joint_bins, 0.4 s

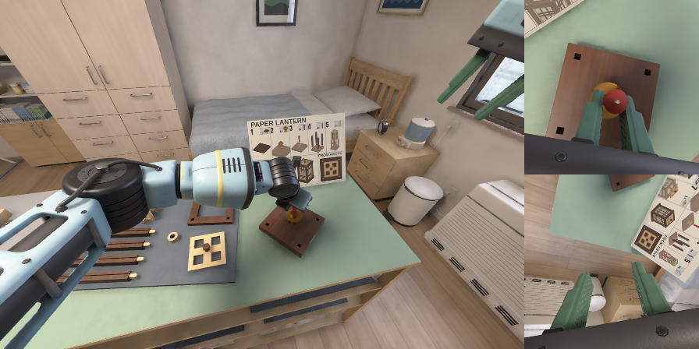R joints 124 56 -62 105 -84 116 -86, 441 -326 494, 34 -1 -94, 66 71 23, 44. L joints 100 2 -99 78 65 -57 -135, 543 -115 137, 37 -31 -87, -64 -77 0, 19. Torso joints 477. Base. Camera 148 -2 606, 75 -2 -66, -2 -100 0

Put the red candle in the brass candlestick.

128 128 128 128 128 128 128 102 126 128 127 126 127 130 128 2 128 128 128 128
